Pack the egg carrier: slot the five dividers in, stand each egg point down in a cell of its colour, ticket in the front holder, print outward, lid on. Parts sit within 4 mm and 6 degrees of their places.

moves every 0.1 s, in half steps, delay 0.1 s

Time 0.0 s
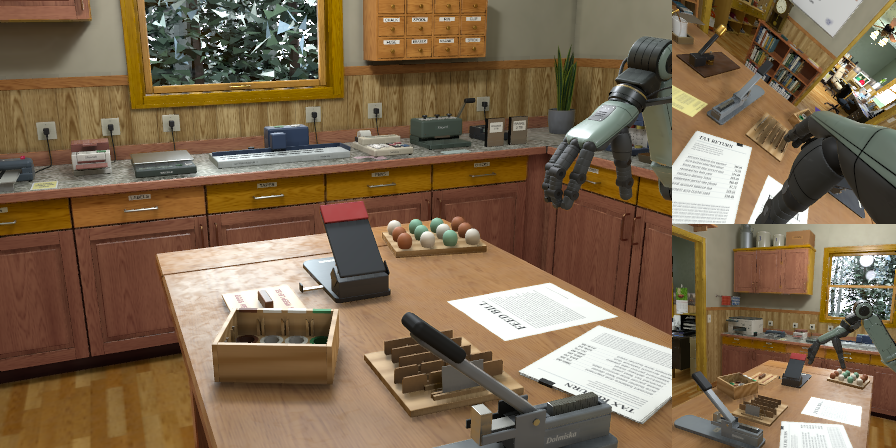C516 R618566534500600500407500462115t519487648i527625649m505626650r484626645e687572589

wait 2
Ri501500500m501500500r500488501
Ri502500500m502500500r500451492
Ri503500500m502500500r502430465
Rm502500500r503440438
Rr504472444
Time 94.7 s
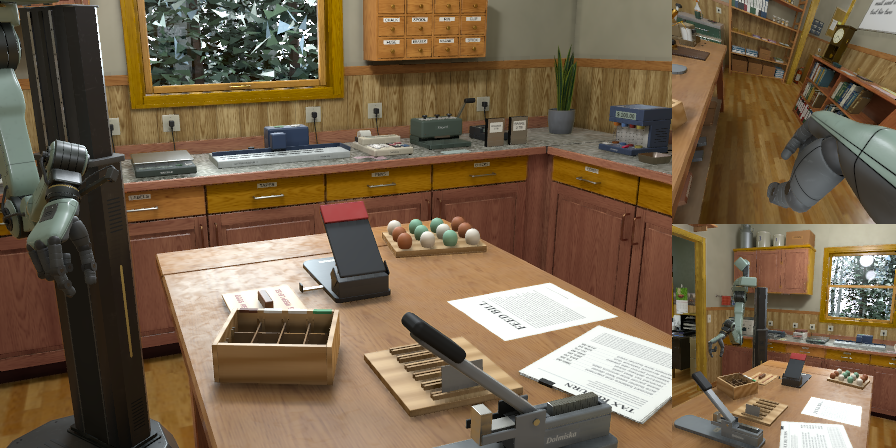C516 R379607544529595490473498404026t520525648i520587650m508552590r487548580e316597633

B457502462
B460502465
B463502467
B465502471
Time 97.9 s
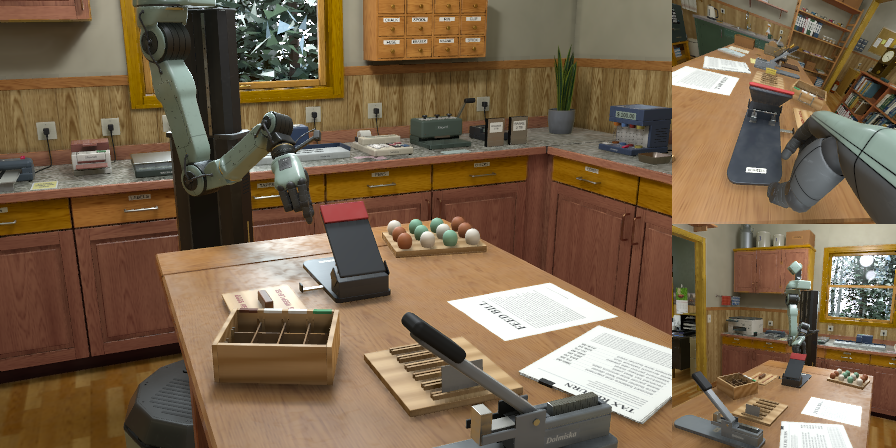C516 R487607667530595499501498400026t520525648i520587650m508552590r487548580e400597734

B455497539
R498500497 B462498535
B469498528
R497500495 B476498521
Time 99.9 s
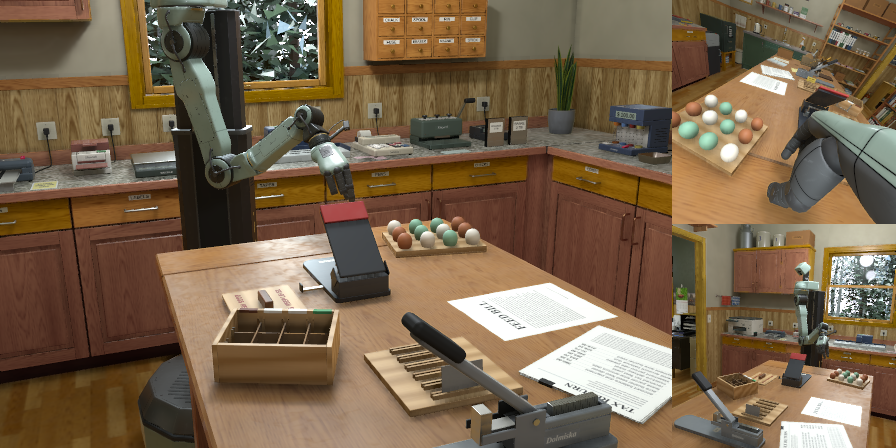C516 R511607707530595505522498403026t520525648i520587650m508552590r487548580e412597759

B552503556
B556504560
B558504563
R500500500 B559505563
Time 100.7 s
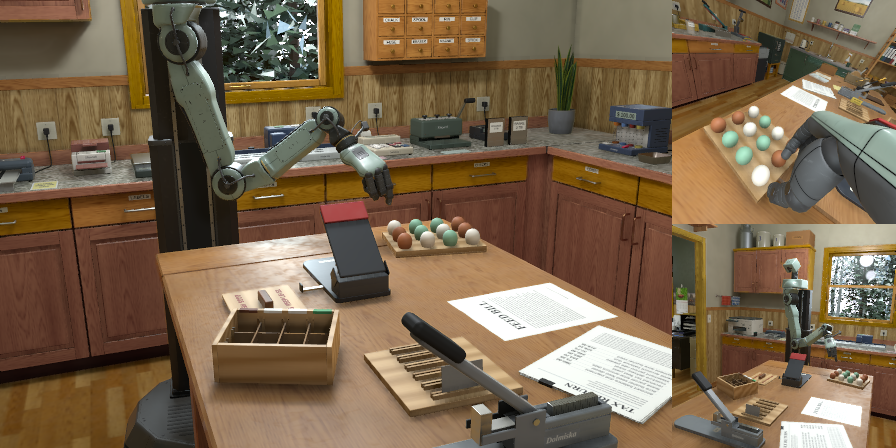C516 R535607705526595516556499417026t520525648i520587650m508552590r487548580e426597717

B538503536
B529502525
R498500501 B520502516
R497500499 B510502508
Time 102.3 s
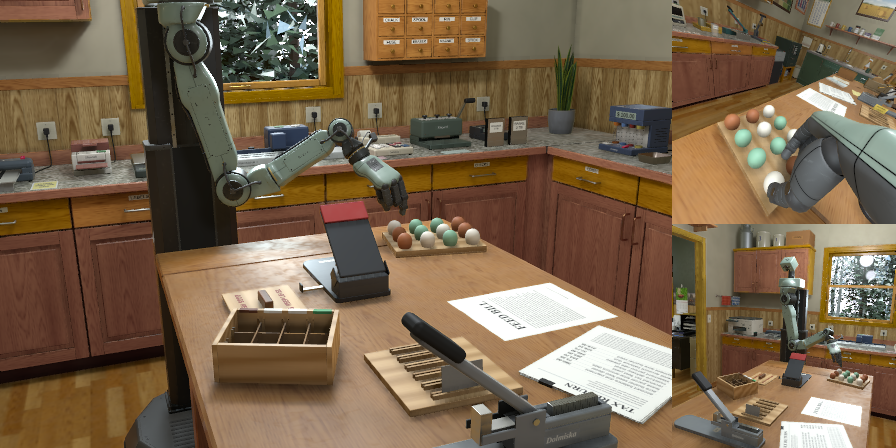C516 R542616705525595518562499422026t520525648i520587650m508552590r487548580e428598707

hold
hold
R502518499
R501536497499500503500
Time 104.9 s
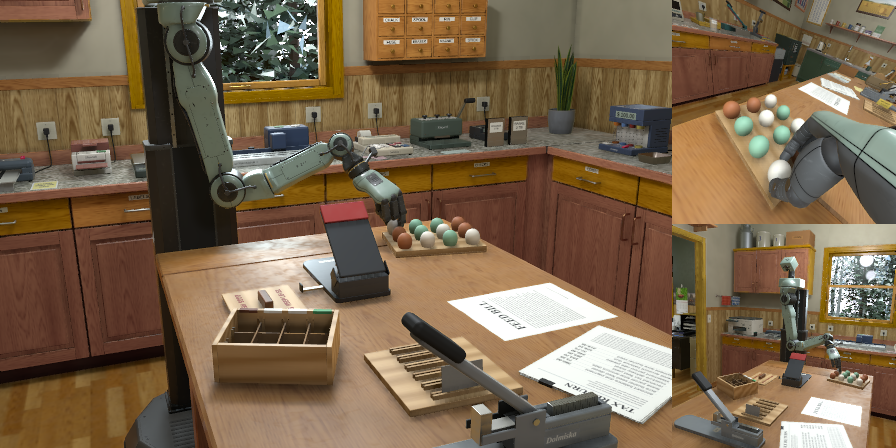C516 R542623705524595518562499422017t520531649i520580650m508553579r487550571e425599706

R502422496500502500500m500501498r500501498
R506418477500506500500
R509418453500508500500
R512436426500510500500
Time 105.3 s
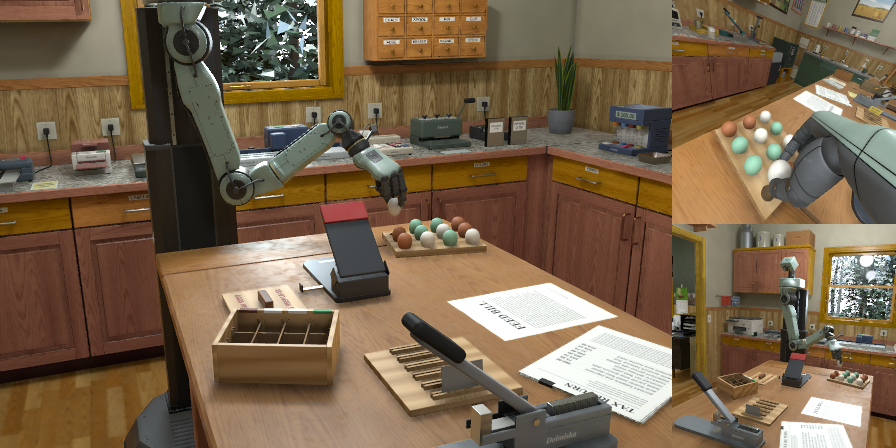C516 R542606703525595517560498420017t520531649i520580650m508553576r487551568e432597707

R516456407500512500500
R516472397500512500500
R516480392500512500500
R514488393500512500500
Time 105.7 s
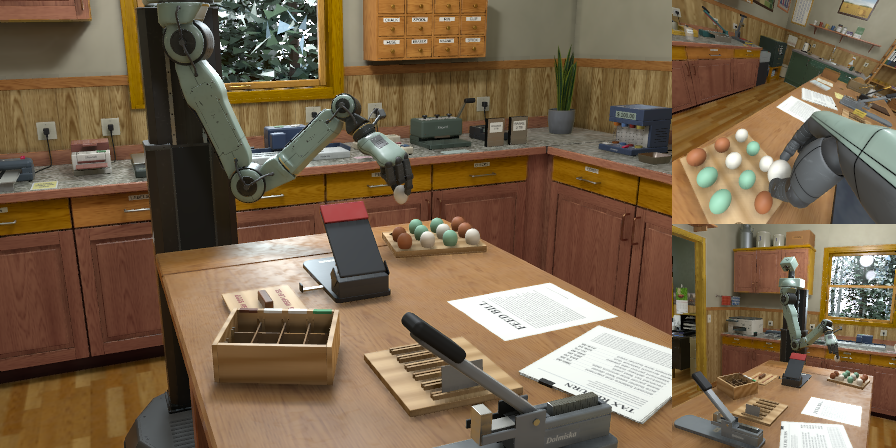C516 R546595681527595515553499415017t520531649i520580650m508554576r487551568e443593700

R511492393498510501500
R510496391497510499500
R509500392499512498500
R504500393499512498500
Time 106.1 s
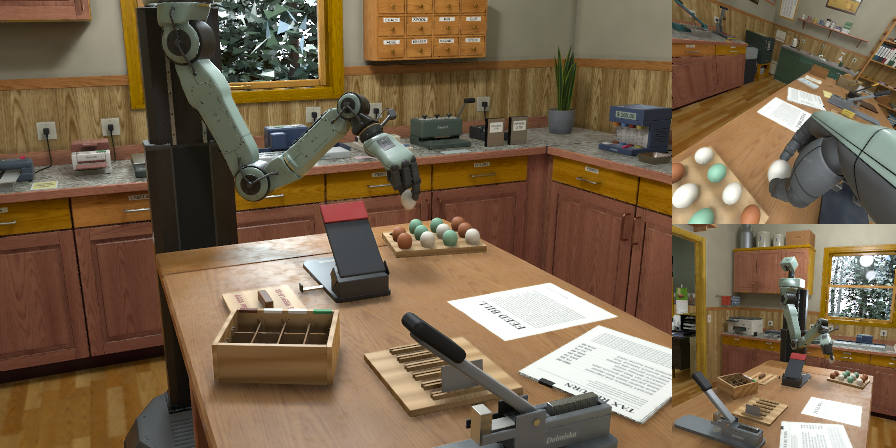C516 R549594657528595513546499411017t520531649i520580650m508554576r487551568e448590691

R501500392499512498500
R497500390497512499500
R494500392498512501500
R490500393500512500500
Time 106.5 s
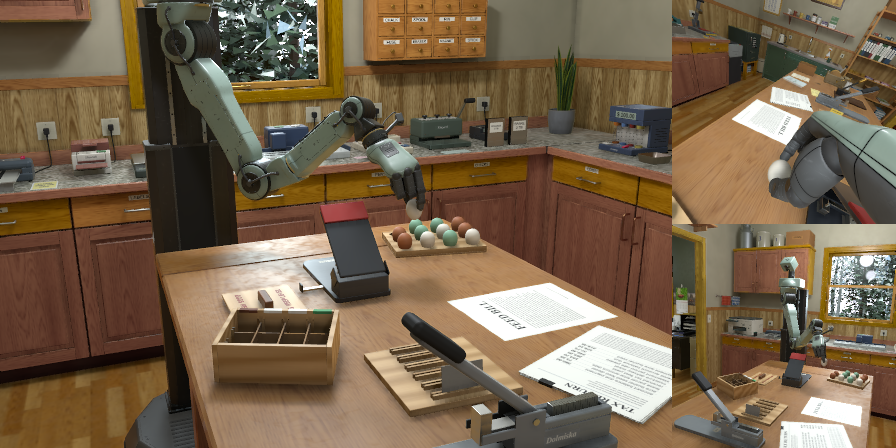C516 R549594633529595511538499408017t520531649i520580650m508554576r487551568e451587682

R485498394499512498500
R481500394497512499500
R476498395497512499500
R472498396499512498500
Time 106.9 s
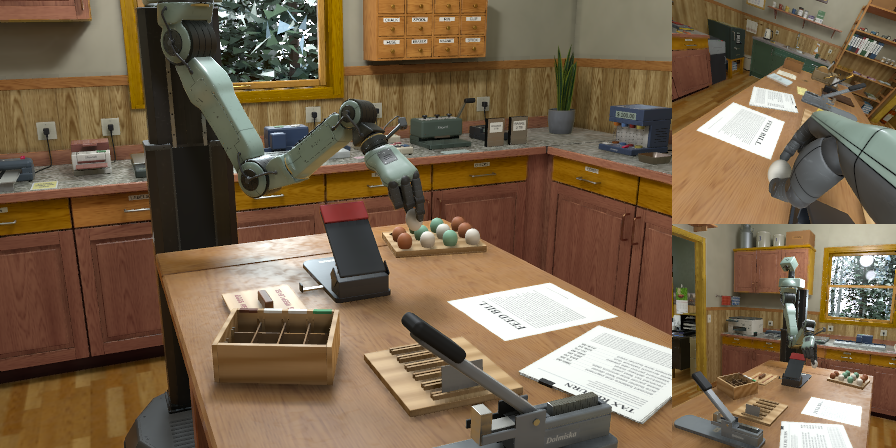C516 R546594612529595509531499405017t520531649i520580650m508554576r487551568e452584674

R468500396499512498500
R463500400497512499500
R457500401498512501500
R454498401500512500500
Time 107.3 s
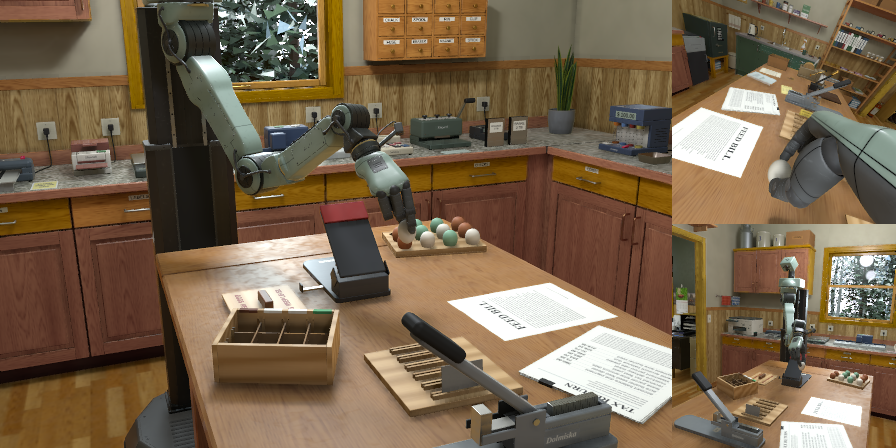C516 R539594589530595506523499403017t520531649i520580650m508554576r487551568e452580664

R451500403499512498500
R447500405497512499500
R444500408498512501500
R441498410498512501500
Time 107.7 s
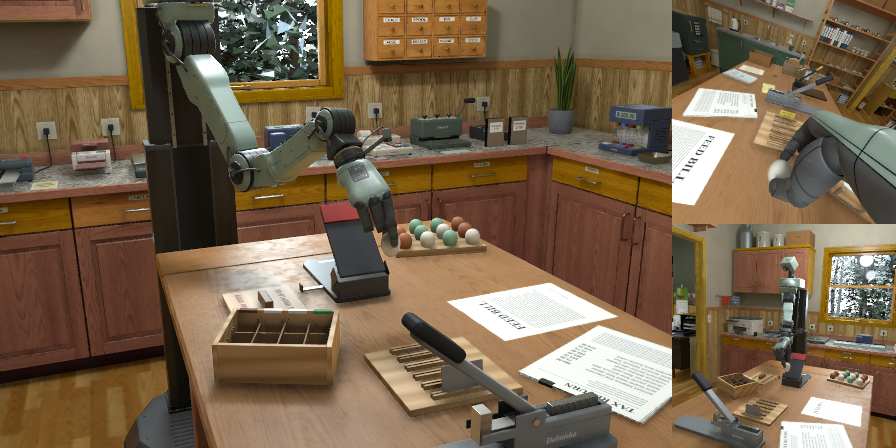C516 R528594567531595503514499401017t520531649i520580650m508554576r487551568e450575654

R439500411499512498500
R437500412499510498500
R436504413498510501500
R434508414498512501500
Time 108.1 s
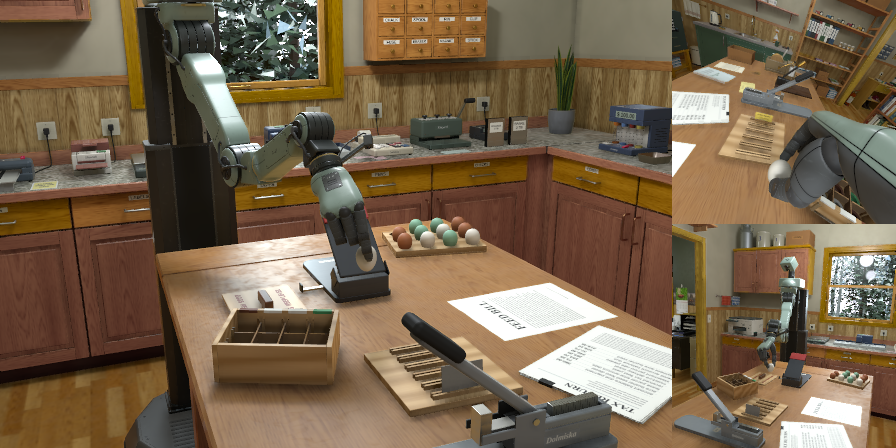C516 R515594547531595501506499400017t520531649i520580650m508554576r487551568e446570644

R435514416497512499500
R436524420497512499500t503519495i502481495r500501500
R440536427500512500500
R457544447500510500500
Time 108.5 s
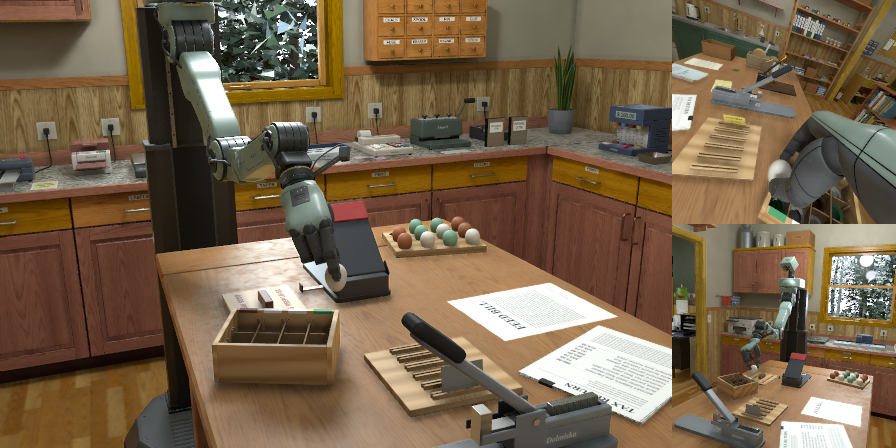C516 R501598528531595498498499400017t520531649i520580650m508554576r487551568e441564634

R475546471498508501500
R492528491
R500508500
hold
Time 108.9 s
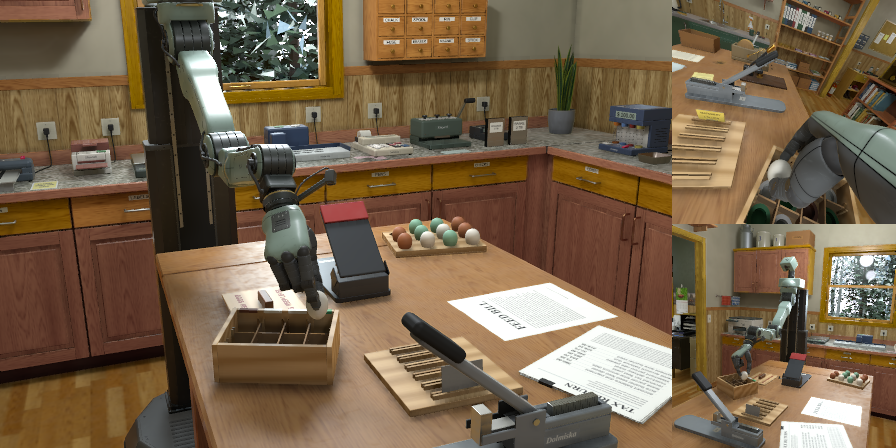C516 R494606520531595497492499400017t520531649i520581650m508554576r487552568e439561631

hold
R501528497
R501552494
R499562496
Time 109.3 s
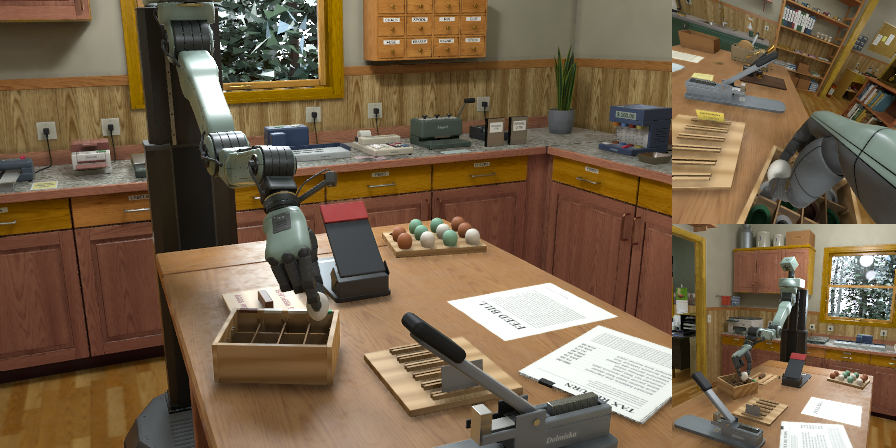C516 R494608520530595496492499400017t520531649i520580650m508554576r487552568e439561631

R499558498
R500546500
R500530500t501514496i502486496
R500514500t501505499i501495499
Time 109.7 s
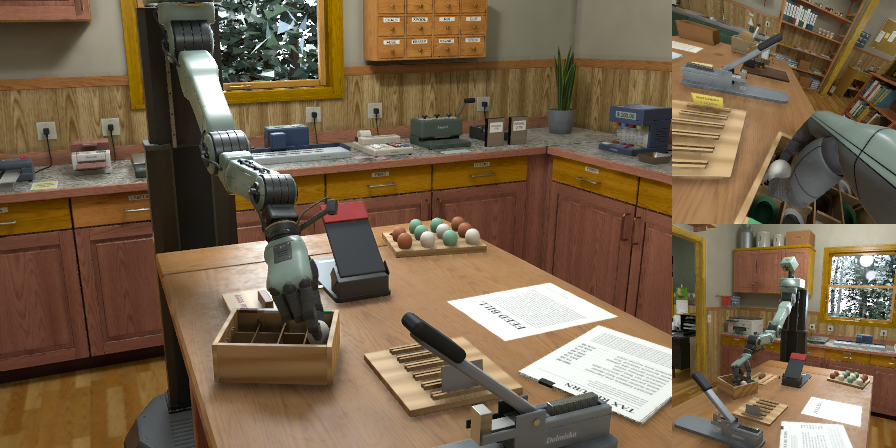C516 R494621520530595497492499400017t520531649i520580650m508554576r487552568e439560630

Rt500499500i500501500
hold
Rt500499500i500501500
hold
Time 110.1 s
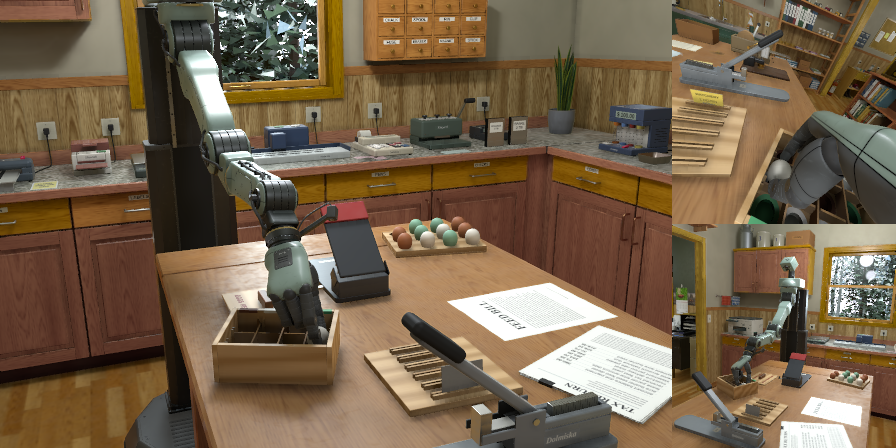C516 R494622519530595496492498400020t520529649i520583651m508554576r487552568e439560630

Rt500497500i499502500
Rt500496500i499504500m500500501r500499501
Rt500498500i500503500m500499506r500498506
Rt499500500m500498509
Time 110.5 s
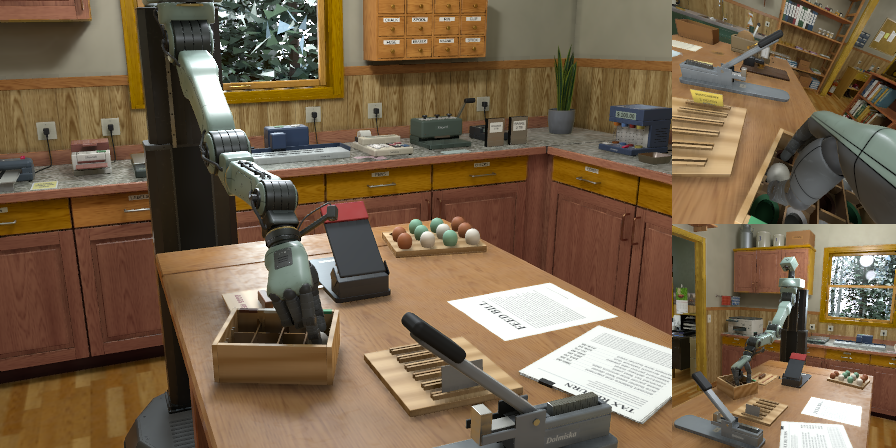C516 R494622519530595496492498400024t520526649i519585651m508554577r487551568e439560630

Rm500498509r500499507
Ri500499499m500500507r500499506
Rm500501504r500499505
Rr500499503
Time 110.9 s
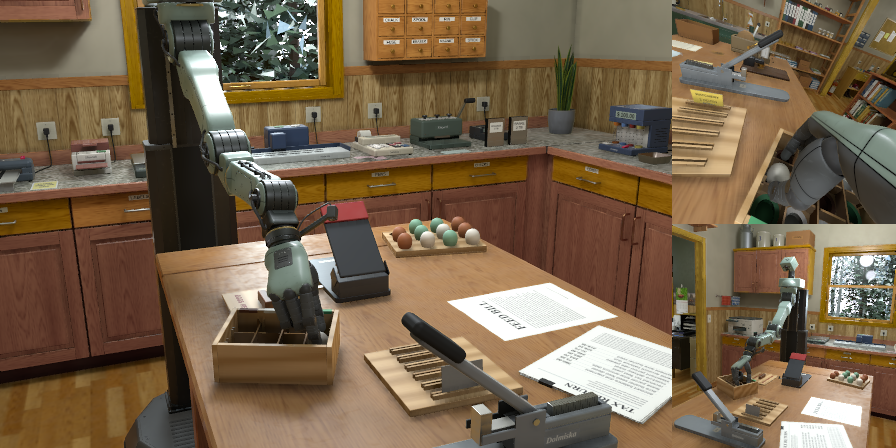C516 R494622519530595496492498400023t519526649i520586650m508552587r487549577e439560630

Rm500501502
R500496500t500498500i500502500r500500501
R500470500
R503442505500498500500
R519426521498494501500
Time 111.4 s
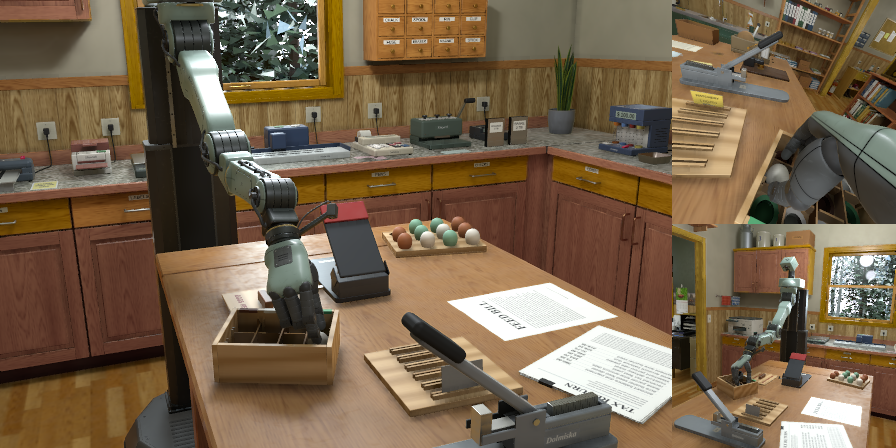C516 R494620519530595496492498400025t519525649i520587650m508553590r487548579e439561630

R538428542501492504500
R556444561501490504500
R568462575501488504500
R573480581502488506500
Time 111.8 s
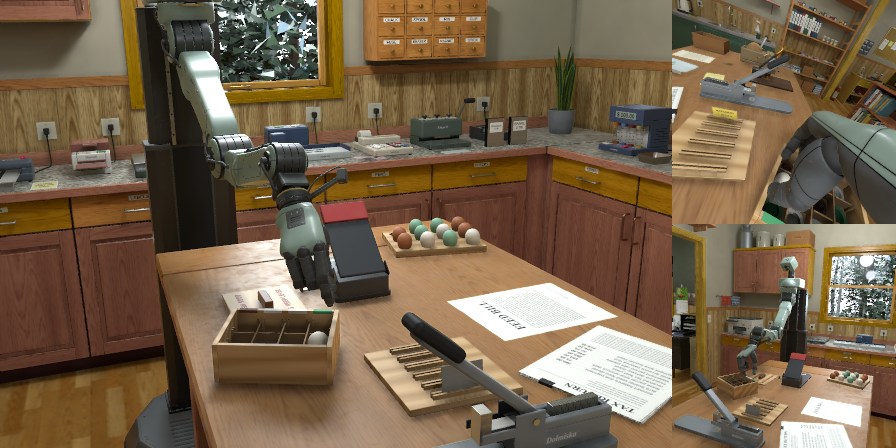C516 R501605527529596497497497400026t519525649i520587650m508553590r487549580e441564635

R574486580502488506500
R571494582501490504500
R570496585501490504500
R569498586501488504500
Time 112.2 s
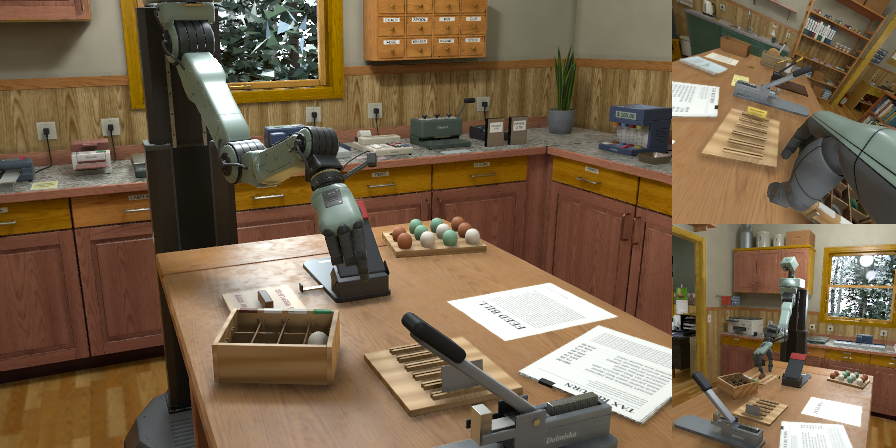C516 R517601545525597499506497400026t519525649i520587650m508553590r487549580e448569644

R569498586502488503500
R564502587502490503500
R561500589501490504500
R558500591501488504500
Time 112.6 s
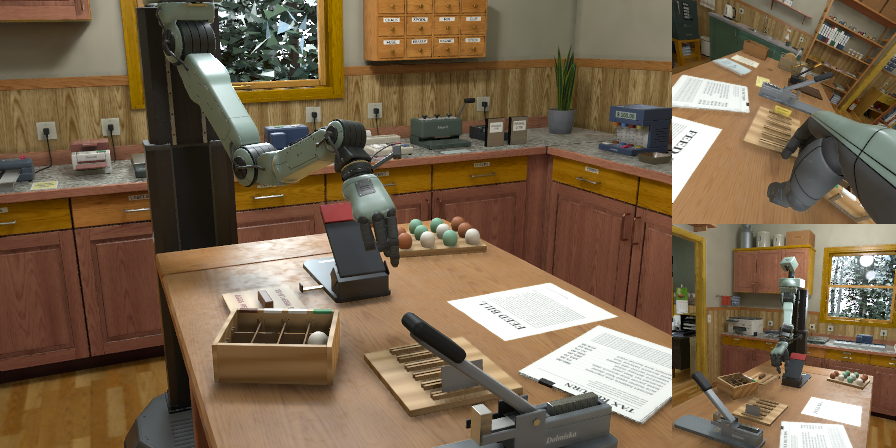C516 R531601564522597501514498401026t519525649i520587650m508553590r487549580e454572653

R556500592501488504500
R554500594501488504500
R549500597499490506500
R545500598499490503500
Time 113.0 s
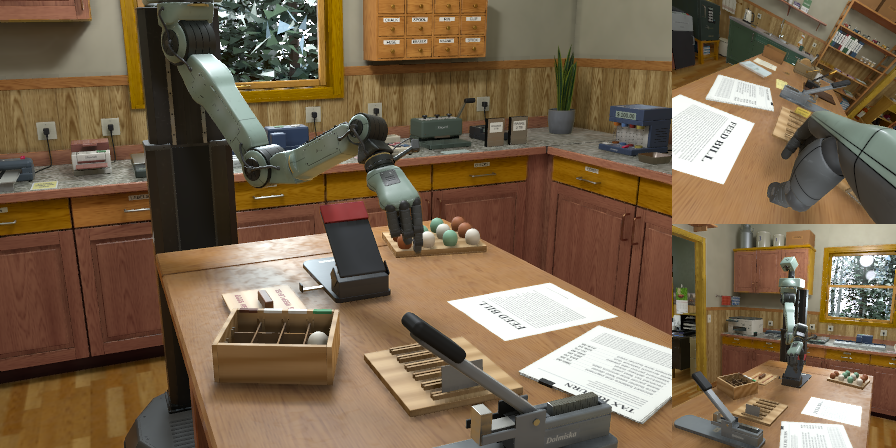C516 R544601585519598502522498402026t519525649i520587650m508553590r487549580e458575662

R541500598499488503500
R536500602501488504500
R531500602499490506500
R530500603499490506500
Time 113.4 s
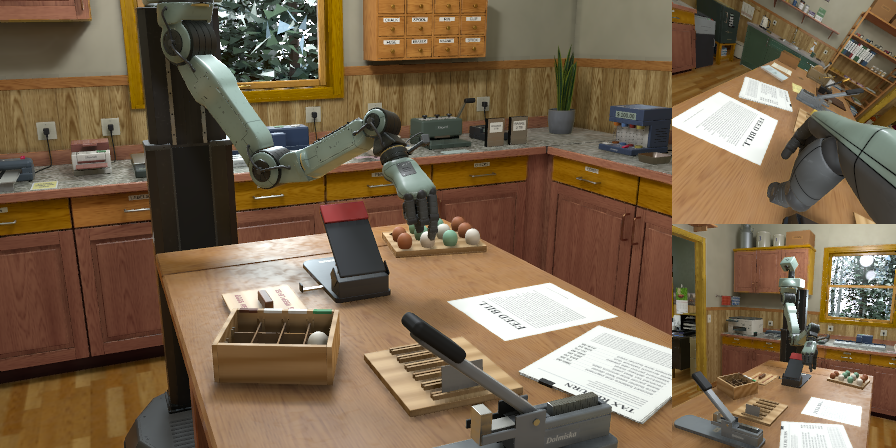C516 R553601607515599502530498405026t519525649i520587650m508553590r487549580e461578672

R526500606501490504500
R522500606501488504500
R516500605501488504500
R513500607499490503500
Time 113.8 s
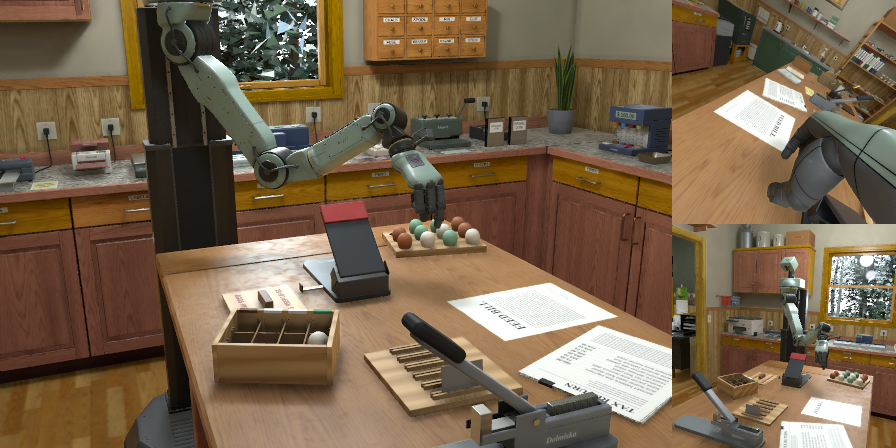C516 R558601630512599502537498407026t519525649i520587650m508553590r487549580e462580683

R510502607498490504500
R507500606499488506500
R504498609501488504500
R501502608501490504500
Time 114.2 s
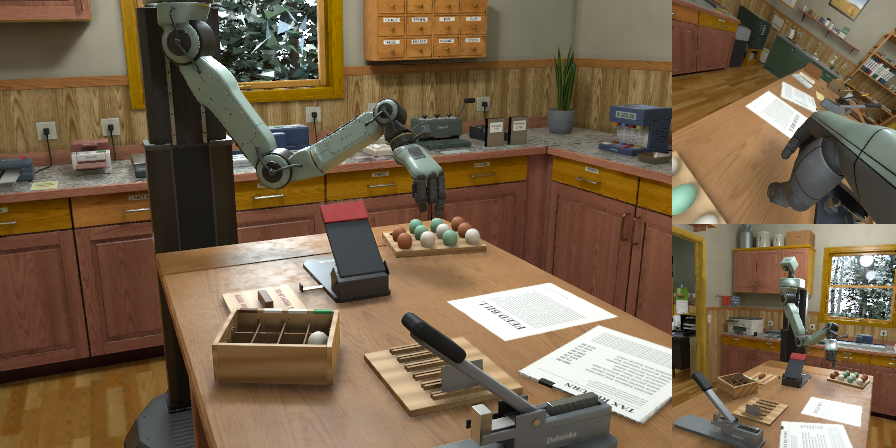C516 R560601654509600501545497411026t519525649i520587650m508553590r487549580e462583693

R499504608499490506500
R496506607499490506500
R496510607498488504500
R495516605498488504500
